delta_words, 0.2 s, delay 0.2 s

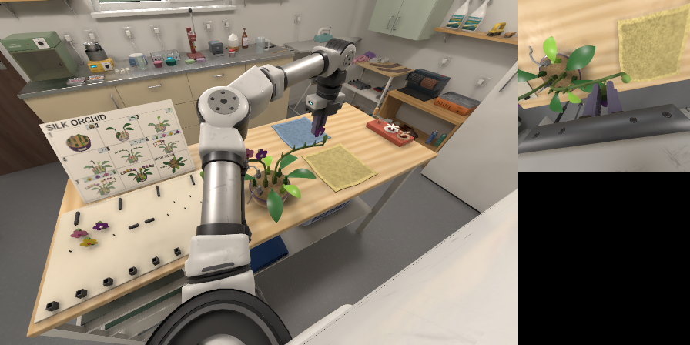R 198 364 558, -2 100 0, 89 2 45, 12. Base. Camera 605, 0 72 70, 100 0 0

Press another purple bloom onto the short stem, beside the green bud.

R down 10 away 1 tipnear 1 close 12 B500500500
